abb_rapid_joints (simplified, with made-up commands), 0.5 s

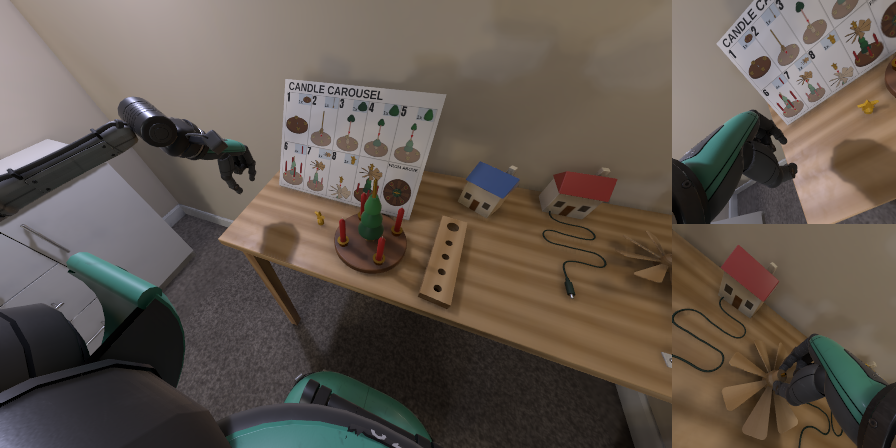R joints 91 70 -95 73 88 -38 4, 610 -488 62, 4 -1 -100, 100 0 4, 5, tips 15 33 124, 15 62 125, 6 44 69, -10 41 61, -21 40 55. L joints 135 105 -124 121 70 -61 21, 443 421 132, 0 0 -100, -100 0 0, 20, tips 15 -22 124, 15 -71 125, 7 -44 74, -10 -40 66, -21 -39 60. Torso joints 227. Base. Head 23 42. Camera 139 32 473, 58 29 -76, 38 -92 -6
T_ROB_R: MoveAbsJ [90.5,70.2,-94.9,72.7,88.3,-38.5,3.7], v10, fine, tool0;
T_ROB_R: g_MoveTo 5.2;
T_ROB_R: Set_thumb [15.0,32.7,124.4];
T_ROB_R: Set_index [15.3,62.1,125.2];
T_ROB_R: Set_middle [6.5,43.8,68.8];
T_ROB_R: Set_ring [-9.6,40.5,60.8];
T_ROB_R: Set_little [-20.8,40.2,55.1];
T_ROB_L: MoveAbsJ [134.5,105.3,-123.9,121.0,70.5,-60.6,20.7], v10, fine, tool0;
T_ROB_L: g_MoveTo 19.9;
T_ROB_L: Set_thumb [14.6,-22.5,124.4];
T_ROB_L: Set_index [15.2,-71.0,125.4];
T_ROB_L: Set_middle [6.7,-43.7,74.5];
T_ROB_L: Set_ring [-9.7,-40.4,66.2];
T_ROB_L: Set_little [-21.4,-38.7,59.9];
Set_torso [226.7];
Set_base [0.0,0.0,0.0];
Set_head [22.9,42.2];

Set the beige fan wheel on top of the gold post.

T_ROB_R: MoveAbsJ [91.6,70.8,-94.0,73.6,87.9,-40.4,3.9], v30, fine, tool0;
T_ROB_R: g_MoveTo 0.0;
T_ROB_R: Set_thumb [16.1,46.0,120.3];
T_ROB_R: Set_index [17.3,49.4,121.2];
T_ROB_R: Set_middle [6.6,43.9,63.8];
T_ROB_R: Set_ring [-9.6,41.0,57.4];
T_ROB_R: Set_little [-21.1,41.1,51.7];
T_ROB_L: g_MoveTo 20.1;
T_ROB_L: Set_thumb [14.7,-22.4,124.4];
T_ROB_L: Set_index [15.3,-70.4,125.4];
T_ROB_L: Set_ring [-9.8,-40.3,65.5];
T_ROB_L: Set_little [-21.2,-38.6,59.9];
Set_base [0.1,0.1,0.0];
